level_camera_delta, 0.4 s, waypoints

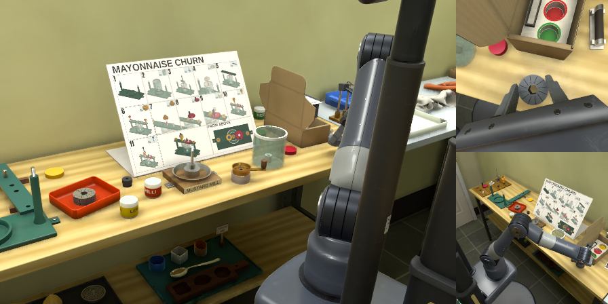R 374 565 1395, -42 88 21, 46 0 89, 52. Camera 625, 2 42 91, 100 -5 0

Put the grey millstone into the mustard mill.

R483440442500500500492
